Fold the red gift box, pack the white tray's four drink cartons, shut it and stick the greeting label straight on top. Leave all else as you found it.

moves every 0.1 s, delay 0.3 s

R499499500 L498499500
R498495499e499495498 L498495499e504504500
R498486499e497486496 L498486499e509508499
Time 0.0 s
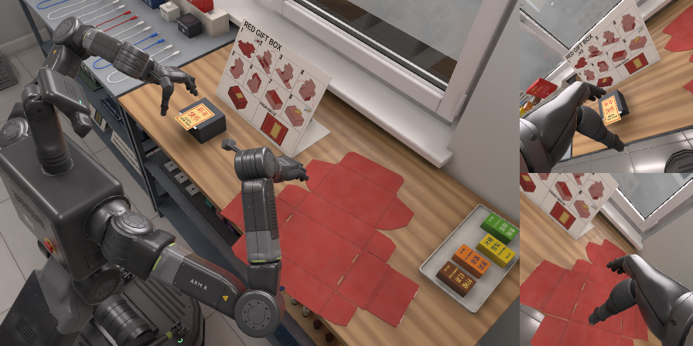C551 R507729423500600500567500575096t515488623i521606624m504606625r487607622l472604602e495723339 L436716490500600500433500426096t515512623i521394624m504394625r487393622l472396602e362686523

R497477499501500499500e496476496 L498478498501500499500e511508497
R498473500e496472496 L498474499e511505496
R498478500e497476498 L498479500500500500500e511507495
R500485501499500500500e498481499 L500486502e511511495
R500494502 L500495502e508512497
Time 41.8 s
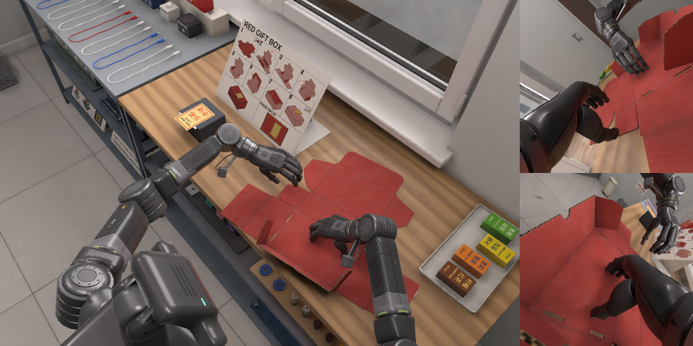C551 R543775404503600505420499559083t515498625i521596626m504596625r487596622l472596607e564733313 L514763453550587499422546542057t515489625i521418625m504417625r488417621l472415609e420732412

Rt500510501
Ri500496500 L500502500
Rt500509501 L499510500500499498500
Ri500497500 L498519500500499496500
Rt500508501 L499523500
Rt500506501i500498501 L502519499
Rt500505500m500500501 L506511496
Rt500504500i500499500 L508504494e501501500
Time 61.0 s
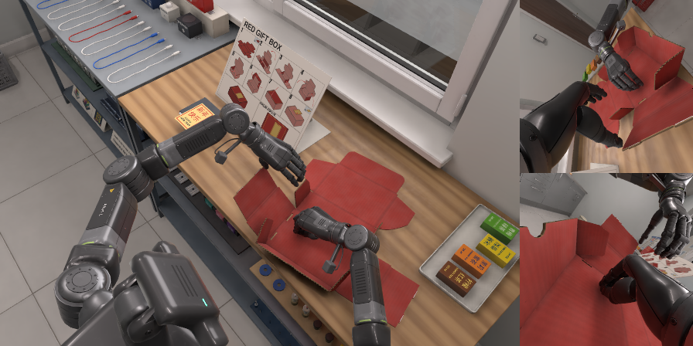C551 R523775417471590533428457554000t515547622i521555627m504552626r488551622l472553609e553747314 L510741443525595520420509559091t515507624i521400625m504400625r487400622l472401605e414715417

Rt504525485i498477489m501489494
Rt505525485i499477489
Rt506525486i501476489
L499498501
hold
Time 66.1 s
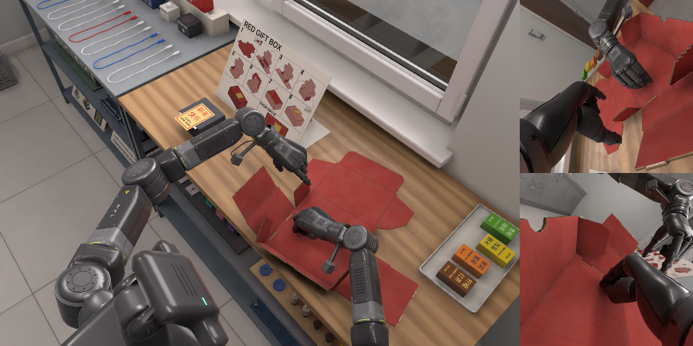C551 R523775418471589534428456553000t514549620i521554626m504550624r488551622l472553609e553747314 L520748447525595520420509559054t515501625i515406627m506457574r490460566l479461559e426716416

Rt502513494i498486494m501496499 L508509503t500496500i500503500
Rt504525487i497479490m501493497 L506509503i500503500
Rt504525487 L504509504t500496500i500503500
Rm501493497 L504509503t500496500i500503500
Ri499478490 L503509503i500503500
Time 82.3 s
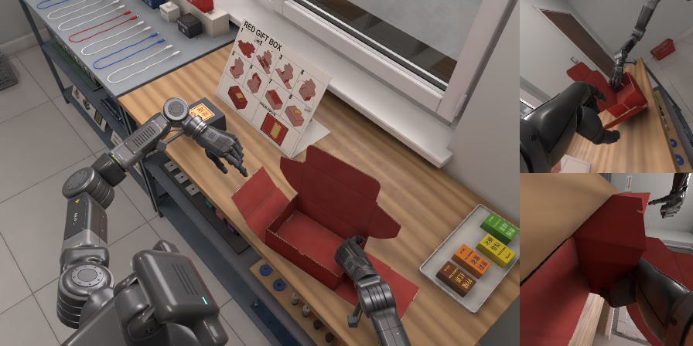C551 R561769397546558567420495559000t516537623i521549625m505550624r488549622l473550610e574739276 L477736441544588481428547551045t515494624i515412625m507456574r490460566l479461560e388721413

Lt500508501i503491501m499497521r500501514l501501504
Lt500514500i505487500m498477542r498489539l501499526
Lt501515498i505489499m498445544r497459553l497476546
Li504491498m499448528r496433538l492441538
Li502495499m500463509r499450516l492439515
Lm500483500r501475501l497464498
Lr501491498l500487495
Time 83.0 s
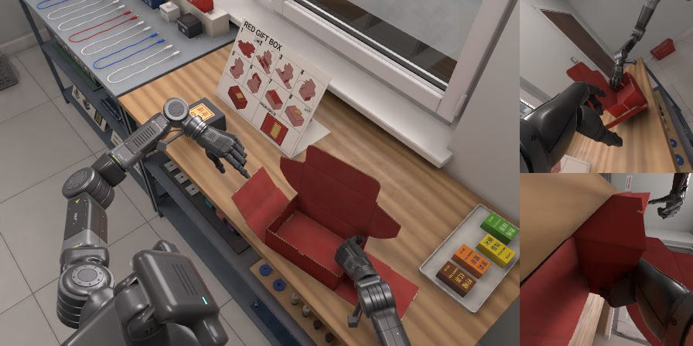C551 R561769397546558567420495559000t516537623i521549625m505550624r488549622l472550609e574739276 L477736441544588481428547551076t515507624i519399625m504434617r488449607l479460589e388721413

hold
Ll500496498
Ll500498499
hold
Ri497478488l503497499 Ll500499499
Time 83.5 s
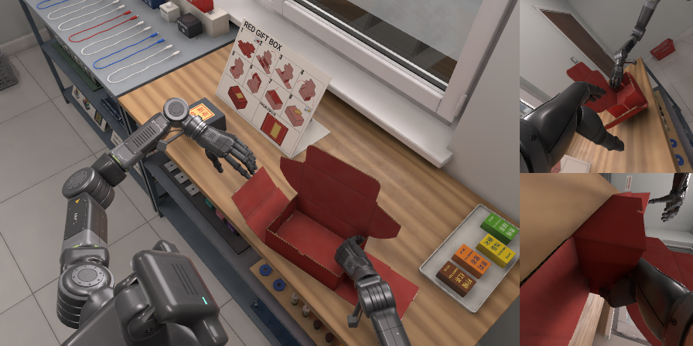C551 R561769397546558567420495559000t516537623i521549625m505550624r488549622l472550609e574739276 L477736441544588481428547551096t515512623i521395624m504394625r487394622l472398603e388721413

Ll500499500
Ll500500501
Ll500501501
Ll500499500
hold
Ll500498499
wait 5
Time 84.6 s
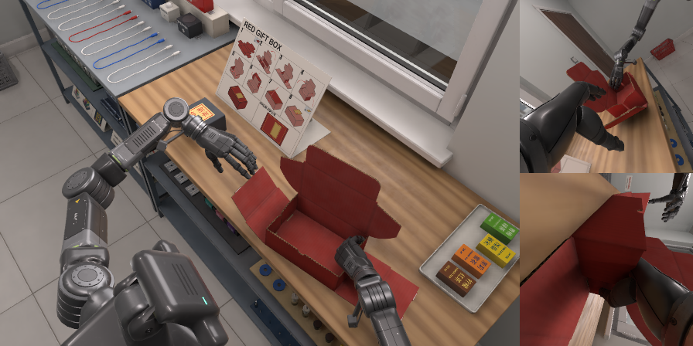C551 R561769397546558567420495559000t516537623i521549625m505550624r488549622l473550610e574739276 L477736441544588481428547551096t515512623i521395624m504394625r487393621l472396602e388721413

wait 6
L497499502t500498501i500502501m500503500r500502500l500502501
L494500505t500495502r500503500
L492501507t500493502i500501500m500501500r500505500l500503502
L492502507t500486502i500503501m500501500r500505500l500503502
L492503507t500497500i500505500m500505500r500504500l500501501
L492503507500501500500t499498499i500506500r500505500l500503501
L493505507i500504500m500505500r500504500l500504502
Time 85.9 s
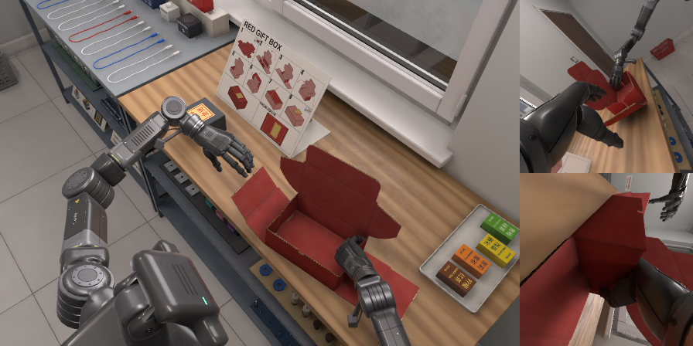C551 R561769397546558567420495559000t516537623i521549625m505550624r488549622l473550610e574739276 L474737444544588481428547551092t516504625i521397625m504396625r488399621l472399604e388721413

L494506507t500497500i500505500m500505500r500505500l500505502
L494508507499500500500m500505500r500504500
L494510506498500499500t500495500i500505500m500505500r500505500l500503501
L495515506498501499500i500504500m500505500
L496521506498502498500t500493500i500504500m500502500r500504500l499500500
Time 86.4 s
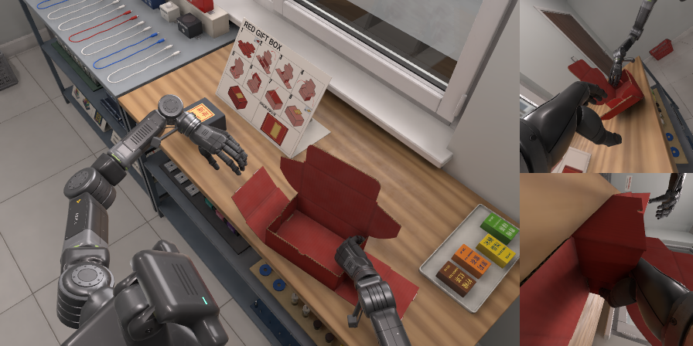C551 R561769397546558567420495559000t516537623i521549625m505550624r488549622l473550610e574739276 L471740448544587480429548552080t515500625i521406626m504405625r488406621l473408608e389722413

Rt504530486m500494497l501498499 L499533505496503497500t501481500i500510500m500506500
L502543502494503495500t500497500i500502500m500501500r500501500l499497499
L512543492492502492500t500505500i500498500m500501500l500497499
L523531482492501490500e512523493
L530506475494500492500
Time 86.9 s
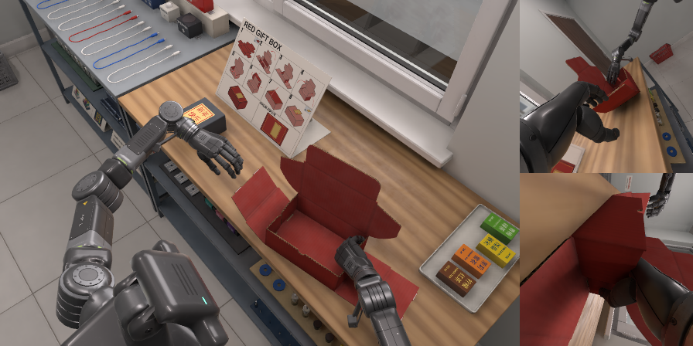C551 R561769397546558567420495559000t516537623i521549625m505550624r488549622l472550610e574739276 L469750450547585475432553551058t516486625i521415626m504411625r488411621l473412609e393725413

L533485473496500495500
L535481471495500495500
L537491470494500493500t500499500i500501500m500501500r500501500l499500500
L537507469493500491500t500497500i500502500e511521492
L534514473493499490500t500490500i500505500m500503500r500503500l500502500e514522490
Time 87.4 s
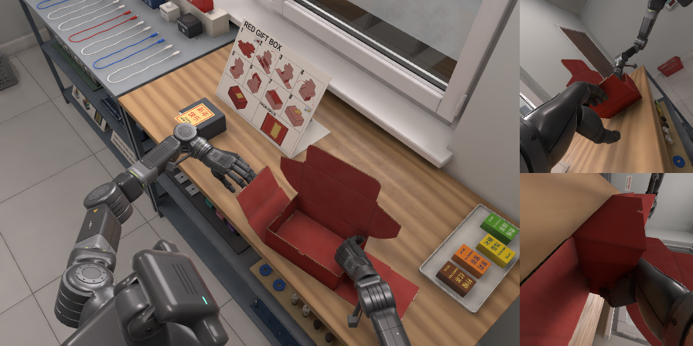C551 R561769397546558567420495559000t516537623i521549625m505550625r488549622l472550609e574739276 L483756440557574465441567545069t515495625i521411626m504410625r488411621l473410609e398735410

L524513480493500491500t501478498i500511500m500507500e513520490
Rt503530485l503497499 L515505487494500493500t501476497i500513499m500509499r500505500l500503500e512517491
L508500493496500494500t502476495i500515498m500511499l499500499e508513493
L506497494498500496500t499512501i500497500m500501501r500504500l499501499e506510494
L508494493500500499500l499499498
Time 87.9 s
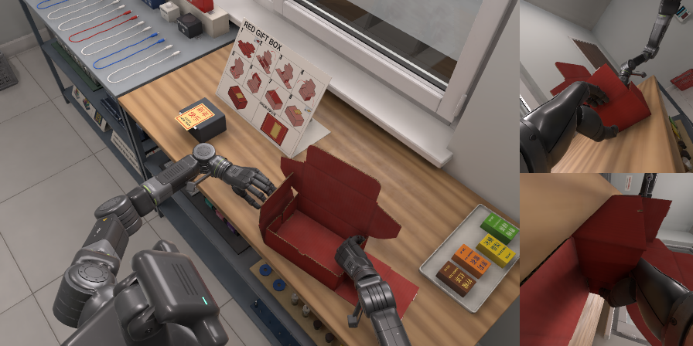C551 R561769397546558568420495559000t516537623i521549625m505550625r488549622l472550609e574739276 L497759429566562458450578538047t516480624i521420626m504416625r488413621l473415610e403743407

L511490491502500503500t499515502i500496501m500500501r500506500l499502499
L515486487506500507500t500507500i500496500m500499500r500501500l500499499
Ri497477487l501499499 L517484485509500511500t500499500i500499500m500502500r500503500l500501499
L518486484508500510500t500499500l500500499
Rr501497498l499500500 L518491485506500508500t500498500i500499501m500502500r500503500l500498499
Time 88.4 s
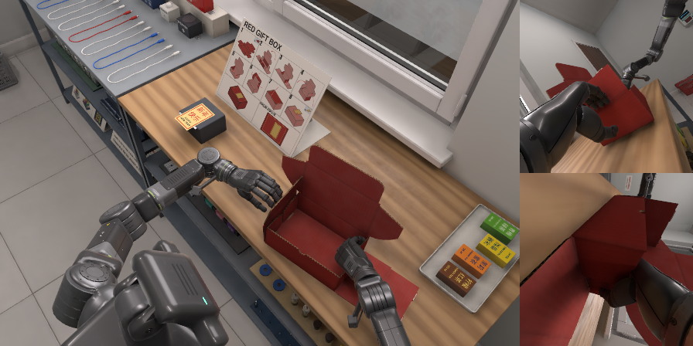C551 R561769397546557568420495559000t516537623i521549625m505549624r488548622l473549609e574739276 L502757426566562458450578538048t515485624i521423625m504421626r488421621l472419610e405746405

L518497486506500508500t500496500i500499501m500499500r500506500l500503500
Rm499497498r499500500 L516500488508500510500t500499500i500495501m500498501r500501500l500502500
Rt503532485r499502501 L514504490511500513500i499490501m499495501e506482509
L512506492513500515500i499486502m499493503
Rm501498499r501497499 L509508495514500517500i499487502m499494502
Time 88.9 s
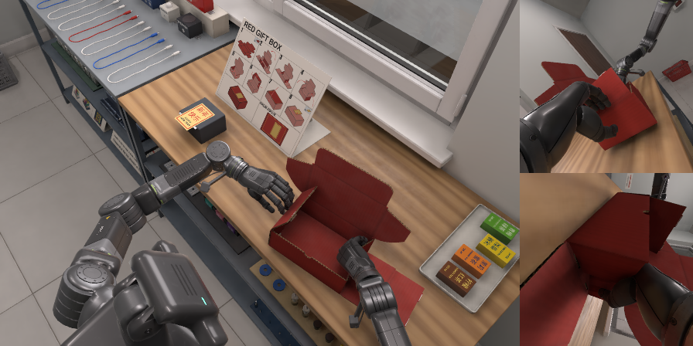C551 R563769397548557567420495560000t516536624i521549625m505547624r489545620l473548609e574739275 L507753421557575465441566546037t515482624i522433624m504428623r488425621l473420609e406741408

L506509498514500517500i499490501
L504511500514500516500i500496500m500497501
Rm500496498r500498499 L504513501514500516500t500499500i501502499m500501500r500501500l500501500
L504515503514501516500i501504500m500503500
L504517505514501515500t500497500i500501500m500501500r500503500l500503500
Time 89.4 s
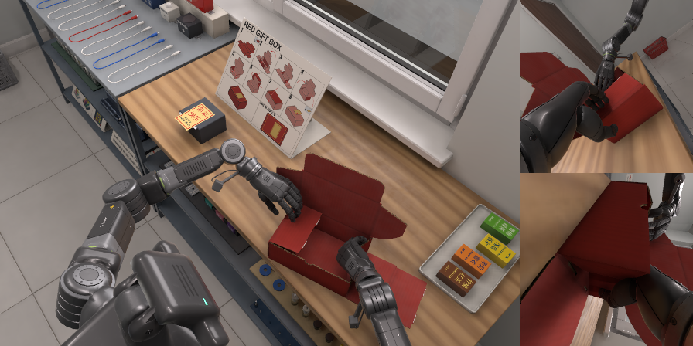C551 R562769397547557568420495560000t516536623i521549625m505549624r488547621l473548609e574740275 L511757419534593484427536558049t515483624i520417626m504421626r488423621l473421609e410731413

Rr501496498l501498499 L504517507513501513500t500493499i500503500m500502499r500501500l500501500
L503515508512502512500
L502513508510502510500t500494500i500505500m500502500r500501500l500501500
L502512507509501508500t500497500m500502500
L501510506508500506500t500497500i500505500m500502500r500502500l500502500e509493501
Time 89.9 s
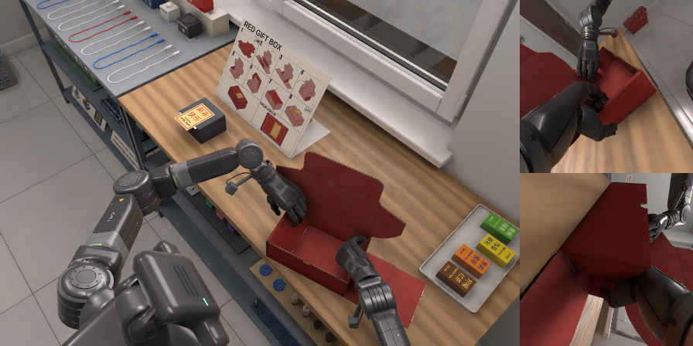C551 R562769397547557568420495560000t516537623i521549625m504549624r488547621l473549609e574740275 L513763422513599502423509563043t515478624i521419625m504422625r488425621l472423609e417726414

L501508504506500505500t500497500i500506500m500503500r500502500l500503500e508493501
Rt503531485i497477487r501497499l502498499 L500504503504500503500t500496499m500503500r500502500
Lt500495499i500507499m500504500r500502500l500502500
Lt500494498i500507499m500504499r500503500l500502500
Lt500494499i500508499
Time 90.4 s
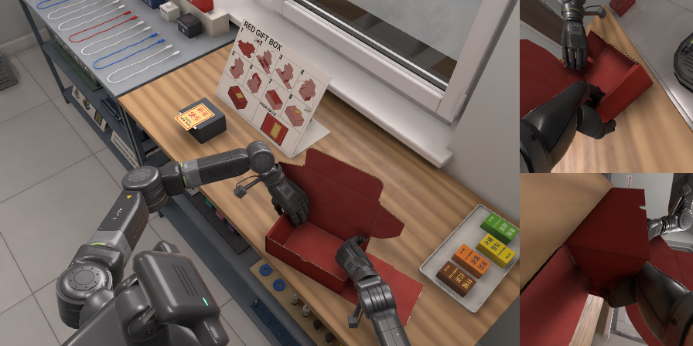C551 R561769397547557568420495559000t516537623i521549625m504549624r488548622l473549609e574739276 L514768425502599514424492565033t516472624i521423625m504425625r488428621l473426609e423722415

Lt500494499i500508500m500504500l500502500
Lt500495499i500508499m500504500r500501500
Lt501495499i500509499m500505500r500502500l499502500
Lt501493498i500511498m500506499r500503500l499502500
Lt501492498l500502500
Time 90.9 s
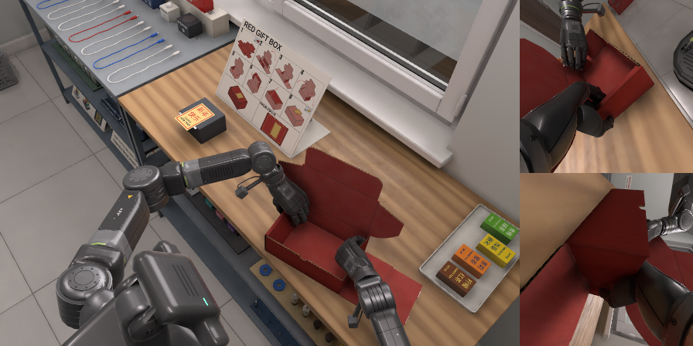C551 R561769397546557568420495559000t515537623i521548625m504549624r488548622l473549609e574739276 L514768425502599515424492565022t516464622i521425625m504428625r488430621l473429609e423722415

Lt501491497i500511498m501506499
Lt501490497i500512498r500502499
L497504501t501489496
L497506501t501488495m500506498
L497506501t501487495i499513497m500507498
Rm500496498l503498499 Lt501486494r500501500
Lt501485494i499514497
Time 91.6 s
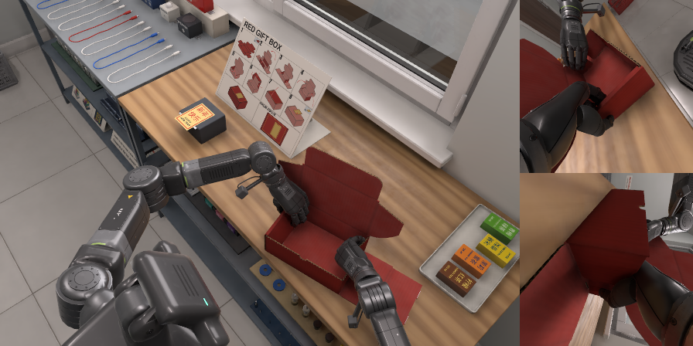C551 R561769397546557568420495559000t515537623i521548625m504549624r488548622l473549609e574739276 L514768425502599515424492565020t516463622i521427625m504429625r488433621l473431609e423722415

Lt501483493
hold
L497505501499500500500t502482492i500515497m500508498r500502500
L496504502496500497500t502481492i500516497
Rm501497498l501498499 L496503502494500494500t502480491i500516496
L496502502493500493500t502479491i500517496m501509498r500503499
L496501502494500492500t502478490i500519495m501510497r500504499l499502500
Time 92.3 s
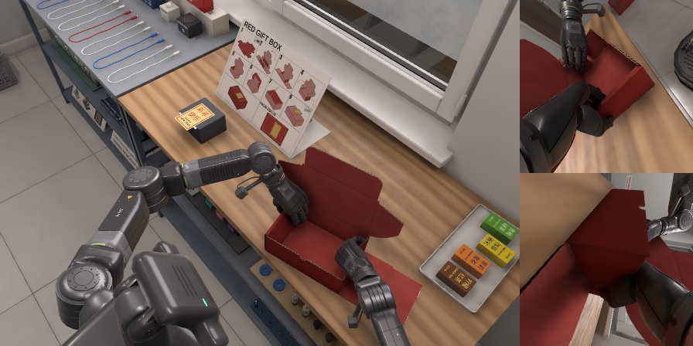C551 R561769397546557568420495559000t515537623i521548625m504549624r488548622l474549609e574739276 L514768425503599515424493565020t516463622i521428625m504430625r488433621l473431609e423722415

L496500501493500492500t503477490i499520495m501511497
L497499501495500493500
Lt503478490i499518495m500510497r501504499l500503500
Lt504479490i500516495m500509497r500504499l501504500
Lt503481491i500514496m500507498l500505500
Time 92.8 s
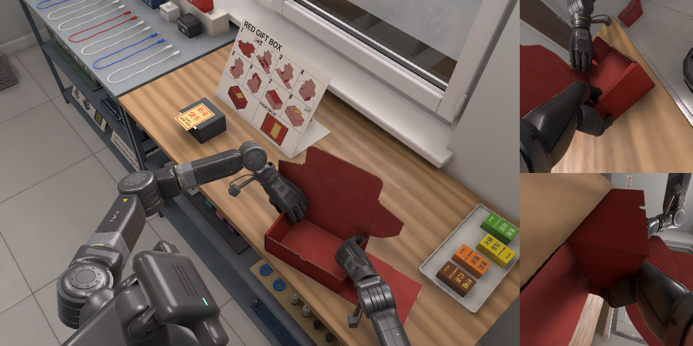C551 R561769397546557568420495559000t515537623i521548625m505549624r488548622l473550609e574739276 L513769426515599504424509565011t515458620i521432625m504433625r487435621l472432609e418727414

L501499498r500502500
L501501498t503480490i499514495m500508497
L501502498t503479489i500515495l499502500
L501502498499499500500i500515495m500508497r500503499
hold
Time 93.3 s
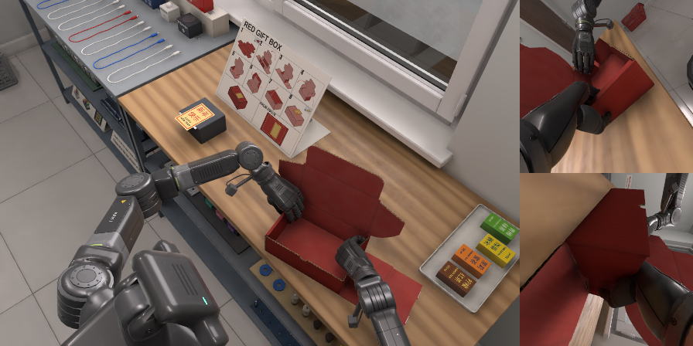C551 R561769397547557568420495560000t515537623i521548625m505549624r488548622l473549609e574739276 L513769426517598503425511565003t515455620i521437625m504438624r488438621l473437609e418728414

hold
Rt503524491i498482491m500497499r500497499
Rt501508498i499494498m500499500r500499500l500499500
Rt500499500i500501500m500501500r500501500l500501500
Ri500501500r500501500
Rt500499500i501504501m500502500r500502500l500502500
Rt501499500i500503500m500503500r501503500l500502500
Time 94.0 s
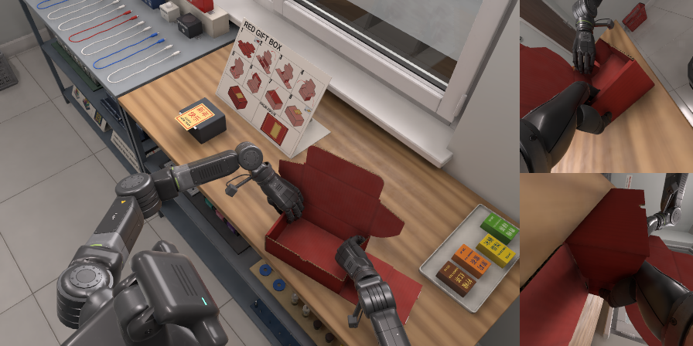C551 R561769397547557568420495560000t515536624i521549625m504549625r488549623l473550609e574739276 L513769426518598503424512564003t515456620i521437625m504438624r488439621l473438609e418728414

Rt501495499i500509500m500508500r501508500l500506500
Rt501489500i500514500m500512500r500514500l500517500
Rt500483499i500518500m500513500r500518500l500520500
Rt500487500i500512500m500513501r499511499l500514500
Rt500496501r499508499l500507500 Lt503479490m501508497l500501499
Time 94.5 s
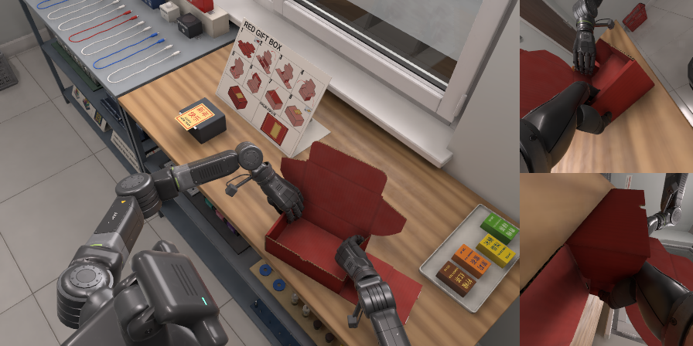C551 R561769397546557568420494560006t515532624i521554625m504554624r488553623l473553609e574739276 L513769426518598503424512564003t515456620i521437625m504438624r488439621l472438609e418728414

Rt500503501
Rt500505501
hold
R500498498500500500500t500501500i500502500m500502500r500501500l500502500
R500484494499501501500
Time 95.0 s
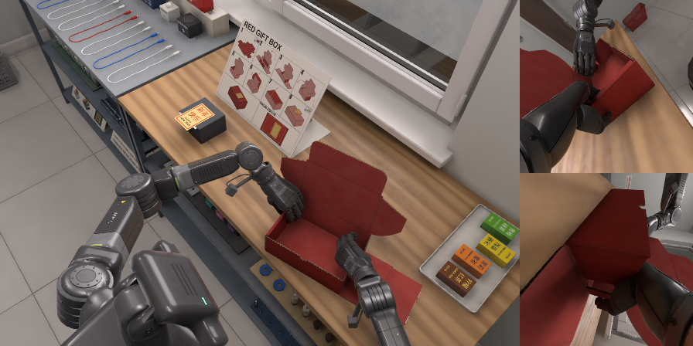C551 R561769397546558567420494560037t515519624i521571625m504571625r487571622l473573609e574739276 L513769426518598502424512564003t515456620i521437625m505438624r488439621l473439609e418728414

R499468490497501503500i500501500
R496456488493501507500
R492457488488500510500t500501500i500499500m500499500l500499500
R490463490486499513500
R489470492485498514500t500502500i500498500m500498500r500499500l500498500
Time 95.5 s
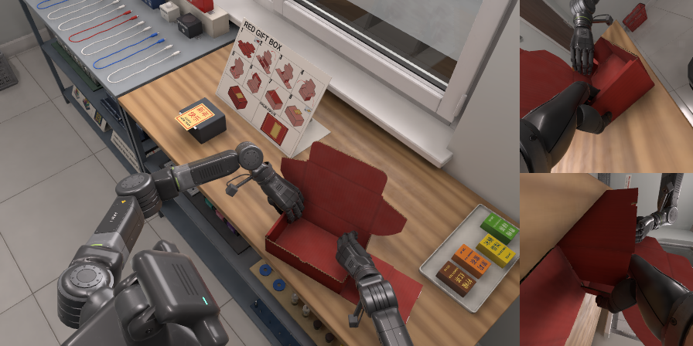C551 R561764396546560566420494560036t515521625i521572625m504573625r487572622l472575609e575737275 L513769426517598502424512564003t516456620i521437625m505438624r488439621l473439609e418728414

R488479494486499516500t500505499i500498500m500499500 Lt503480490m500509496r501503499l501501500
R487485497487500517500t499502500i500498500m500498500r500498500l500498500
R485490501488502518500t500504500i500498500r500498500
R482492505489503518500t500509498i500495499m500497499r500496500l500497500
R478494509490503518500t500500499i500499500m499500500
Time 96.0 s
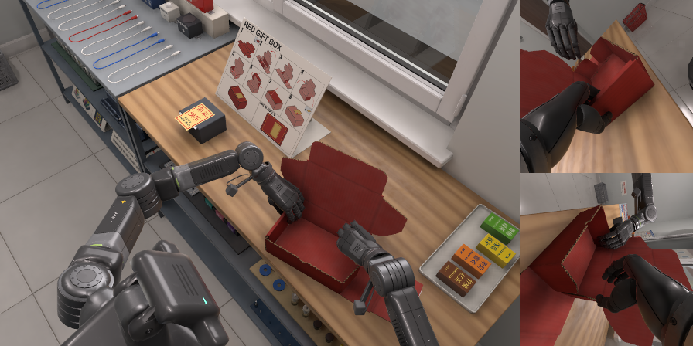C551 R556749390529582550421490561031t516525624i521570625m504571625r487572622l472573609e579725281 L513769426517598502424512564003t516456620i521437625m505438624r488439621l473439609e418728414

R476495512491504518500t500506498i500496499m500498499r500496500l500496500
R474496516492505518500t500497501i500500501m500499500r500498500l500498500e494501524
R474497517493507517500t500500501i500497500m500496500r500497500l500496500e494501523
R472499515495511513500t500500502m500497501
R472500511497517507500t500502501i500496500m500496501r500497500l500496500
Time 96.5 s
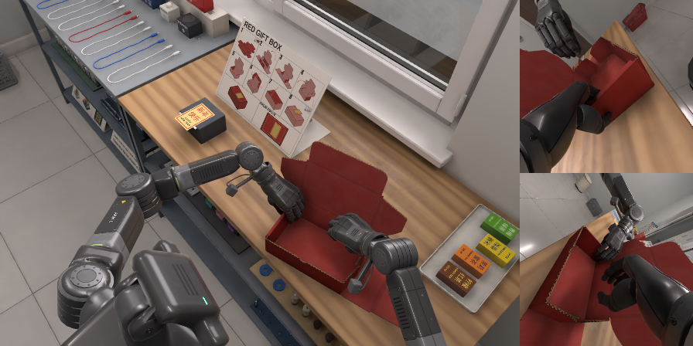C551 R546746393507594535428480566024t515529623i521567625m504569625r487567622l472570609e578725289 L513769426517598502424512564003t516456620i521437625m505438624r488439620l473439609e418728414

R471501508498520503500i500499500m500498500
R472501507498521502500t500509497i500495499m500497499r500494500l500495500
R472502508498521503500t500502500i500498500m500498500r500498500l500497500
R472502508498522503500t500503500i500496500m500496500r500495500l500494500
R473502508498522503500m500496500r500495500l501494500
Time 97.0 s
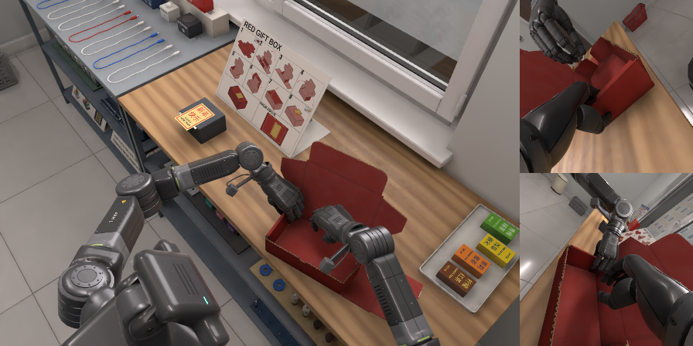C551 R532746399496596527450475583017t515531625i521563625m504564625r487563622l472564609e575725298 L513769426518598502424512564003t516456620i521437625m505438624r488439620l473439609e418728414

R473501509498522503500t500503500i500496500m500495500r500495500l501494500 Lt503481491m500510495
R474500509498521503500t500504500i500496500m500495500r500494500l500495500
R473501509497521502500i500496500m500496500r500495500
R474501509497521502500t500504500i500496500m500495500
R473501510498522502500t500504500i500496500m500495500
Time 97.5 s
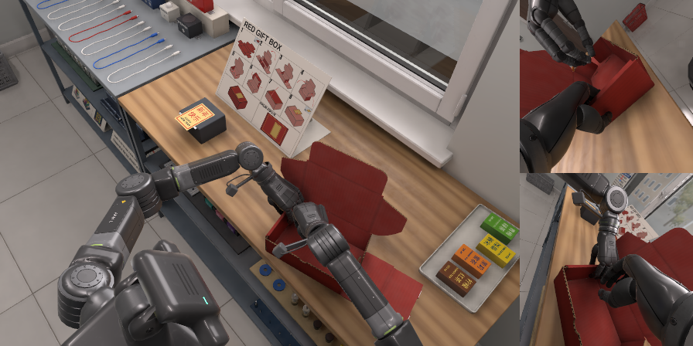C551 R521748403500597524480477595008t515535624i521558625m504559625r487556622l473556610e570728307 L513769426518598502424512564003t516456621i521437625m504438624r488439620l473439609e418728414

R473501510498522502500t500504500i500496500
R475501510498520502500t500506498i500497499m500498499
R484501506498513502500t502519492i499489495m500495497
R493500502499506501500t503523489i499487494m500494497
Rt502513495i499491497m500497499 L500503498500500500500
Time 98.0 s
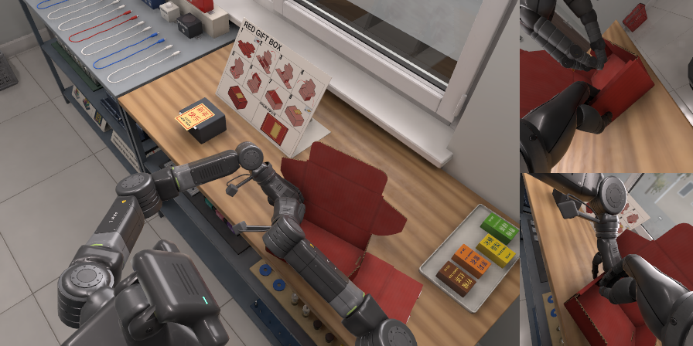C551 R507749408504598518519481596000t515541624i521552626m504551625r487551622l472553610e555730326 L513769426518598502424512564003t516456621i521437625m504438624r488439620l473439609e418728414

Rt501502499i499497499m501500500
Rt500499500i499498499m501500500
Ri500498499
hold
R501498498
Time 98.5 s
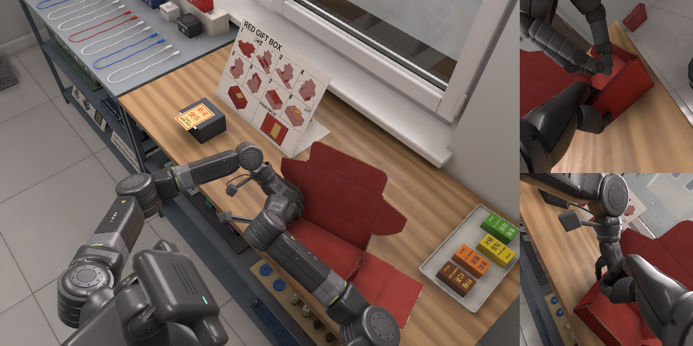C551 R504749409505598517527483595000t515543623i521552626m504550624r487551622l472553610e552730328 L513769426518598502424512564003t516456621i521437625m504438624r488439620l473439609e418728414

hold
hold
hold
R502505490500496500500
R503512483500493500500e514506483 Lt503482492i499514495r500504498
R504517483500493500500
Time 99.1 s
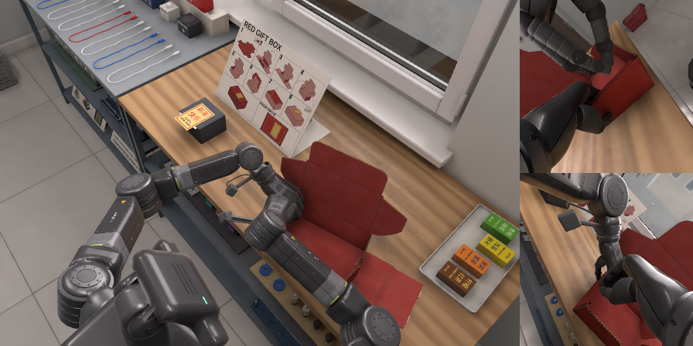C551 R504749409505598517527483595000t515542623i522552625m505550624r487551622l472553610e552730328 L513769426518598502424512564003t516456621i521437625m504438624r488439620l473439609e418728414

R503516491t500503499i499497499
R501516496
R501517498
R501518498 L500502499
Ri500498500
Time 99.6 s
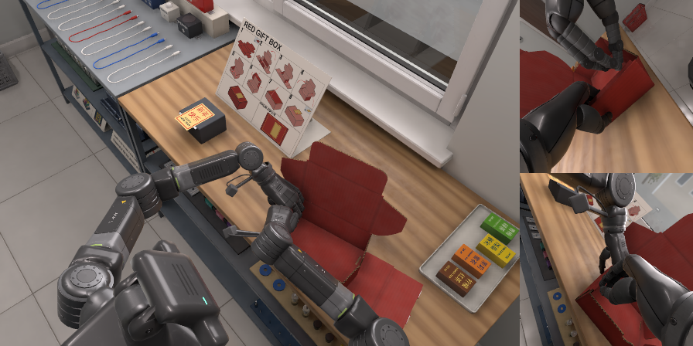C551 R505754404503598518520482596000t515542623i521552625m505550624r487551622l472553610e556733322 L513769426518598502424512564003t516456621i521437625m504438624r488439620l473439609e418728414

hold
Rt501503499i500499500
hold
hold
Rt500503499
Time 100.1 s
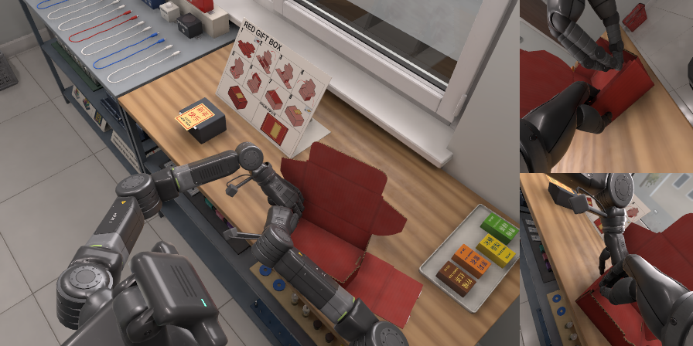C551 R505754405503598520520480596000t514542623i521551625m505550624r487551622l472553610e557734321 L513769426518598503424512564003t515456621i521437625m504438624r488439620l473439609e418728414

Lt503487495i500511496r500503499l499500500
Lt502491497i500509497m501508496r500502499
L500503499t502493498i500508498
Ri501500500 L500504499t502494498i499507498m500507496
Rt500502499 L500504499i499505499m500506497r500501500
L500505500i500505499
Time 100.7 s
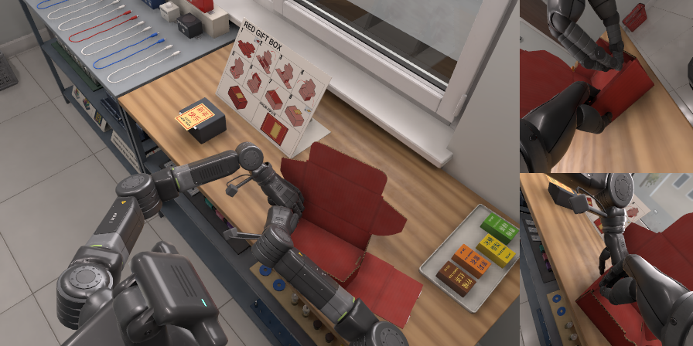C551 R505754405503598520520480596000t514541623i521551625m505550624r487551622l472553610e557734321 L513769426518598503424512564004t516457621i521437625m505438624r488439620l472439609e418728414

L500505500t501493498
Li500504499
Lt501494498m500505498
hold
Rt500503499
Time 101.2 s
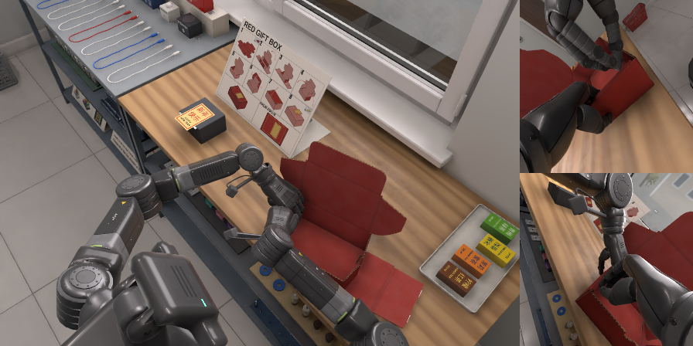C551 R505754404503598520520480596000t514541623i522551625m505550624r487551622l472553610e557734321 L513769426518598503424512564005t516458622i521437625m505439623r488439620l472439609e418729414

R501515497 Lt501490496i500506498m500506498
R503506496497499499500 Lt502479490i500512496m500509496r500502499l501501500
R506496495497497499500 Lt503476488i500513495m500510496r500503499
R508485496499496499500t500502500i499498499
R511475496500495499500t500502500i499497499
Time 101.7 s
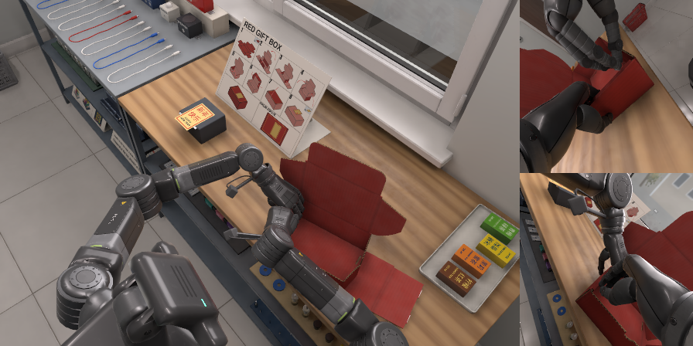C551 R505754404503598520519480596000t515542623i522553626m505550624r487551622l472553610e557734321 L513770426518598503424512564004t516457622i521438625m504439623r488439620l472439609e418729414

R519474493502492499500t500499501i500501500m500503501r500503500l500503500 Lt502478489
R531479489502488500500t500494501i500506501m499508501r500508500l499507500e527486472 Li499513496
R539484487502485500500t500490500i500509500m500508500l500508500
R540487486503485500500t500497500i499502499m500503500r500503500l501503500
R539490486503485500500t500495500i499504499m500505500r500505500l501505500
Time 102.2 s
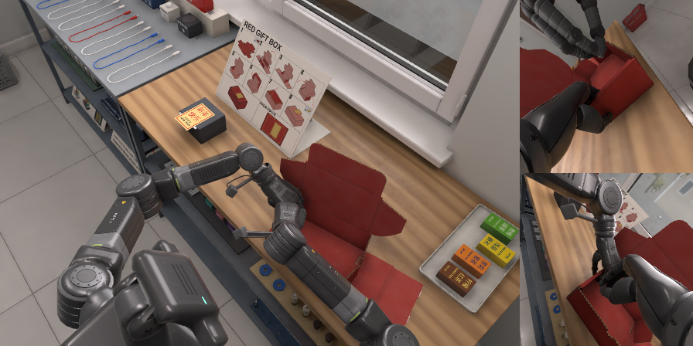C551 R511747402502598520510480597000t515542624i522553626m504552625r487552622l472555610e561731319 L513770426518598502425512565003t516457621i521438624m504439623r488440620l473439609e418729414

R539493485503485501500r500504500
R538496485503486501500t500493500i500507500m500507500r500507500l500507500
R536498484503486500500t501497500i500503500m500503500r500502500l500503500
R535500483503486500500t501494500i500506500m500506500r500506500l500506500
R535500483504487500500t500497500i500503500m500503500r500503500l500503500
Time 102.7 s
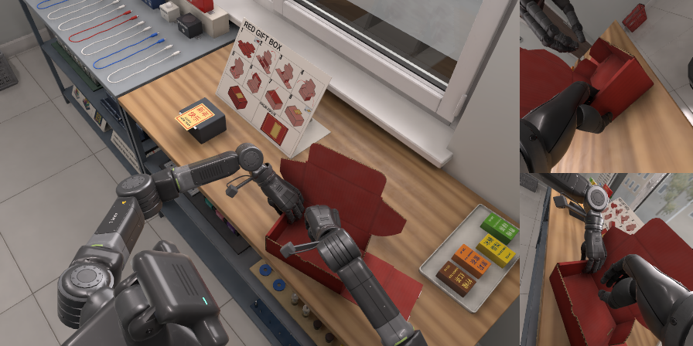C551 R531741395496597525484475596015t514532624i521562625m504562625r487562622l472564610e575726296 L513770426518598502425512565003t516457621i520438625m504439623r488440620l473439609e418729414

R534501483504487500500t500494500i500506500m500506500r500506500l500506500
R533501482504487500500t500497500i500503500m500503500r500502500l500502500
R533502482503487500500t500494500i500506500m500506500r500506500l500506500
R533503481503487500500t500497500i500503500m500503500r500503500l500503500
R533504481504487500500t500494500i500506500m500506500r500506500l500506500
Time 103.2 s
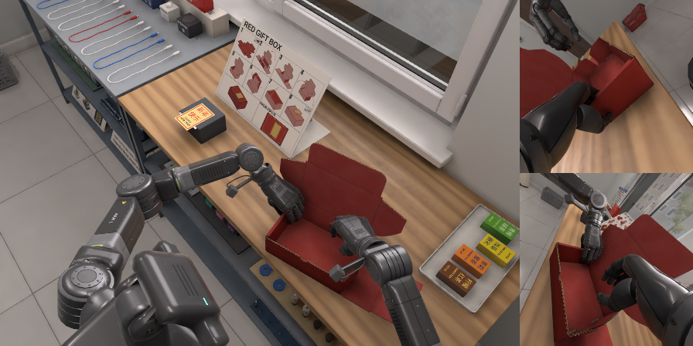C551 R546741389491595529466470589027t515526624i521568625m504568625r487569622l472571610e579725284 L513770426518598502425512565003t516457621i520438625m504439623r488440620l473439609e418729414

R534505480504486500500t500497500i500502500m500502500r500503500l500502499
R536506478504485501500t500494500i500505500m500505500r500506500l500505499
R537506477505485501500t500497500i500502500m500502500r500502500l500503500e499502493
R540509475505484501500t500494500i500506500m500506500r500505500l500505500
R541512474505484501500t500498500i500502500m500502500r500502500l500502500
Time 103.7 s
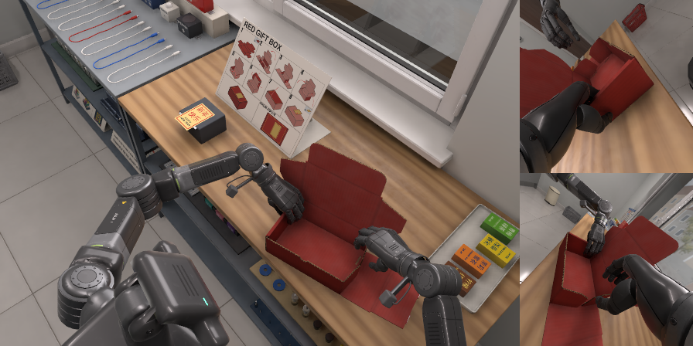C551 R562743380484593532448465578040t515519624i521574625m504575625r487575622l472577609e579727274 L513770426518598502425512565003t516457621i520438625m504439623r488440620l473439609e418729414

R539522475504484502500t500495500i500505500m500504500r500505500l500504500
R535530477503485503500t500498500i500502500r500502500l500502500
R530538480502487504500t500496500i500503500m500503500r500503500l500503500 L499505499t501478489
R526538483502489503500m500502500 L499507499
R516527489501493502500
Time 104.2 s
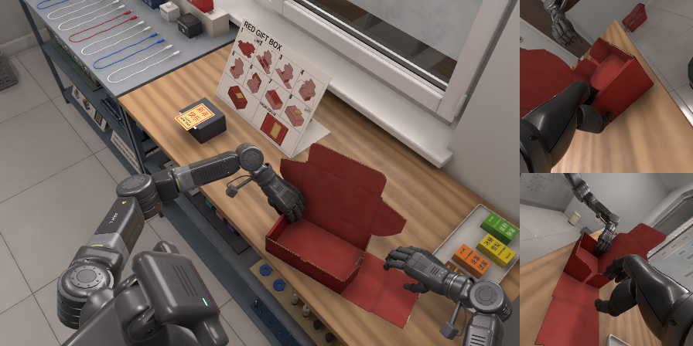C551 R582751367471590534431456557053t515513624i521581625m504581625r487582622l472584609e578730275 L513770426518598502425512565003t516457621i520438625m504439623r488440620l473439609e418729414

hold
hold
hold
hold
hold
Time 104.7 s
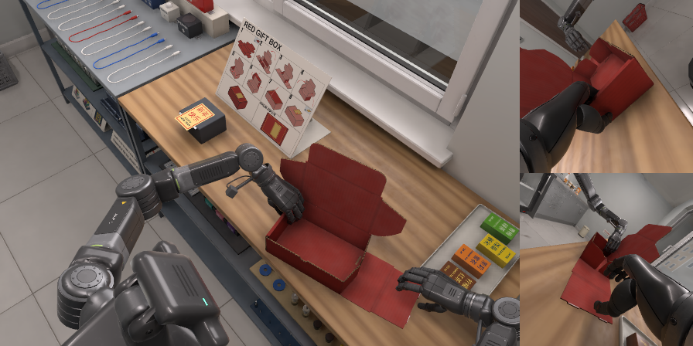C551 R589762363464587532427452549057t515510624i521582625m504583625r487583622l472585609e577732281 L513770426518598503425512564003t516457621i520438625m504439623r487440620l473439609e418729414

R499500501
R498500501
hold
hold
hold
R503510497
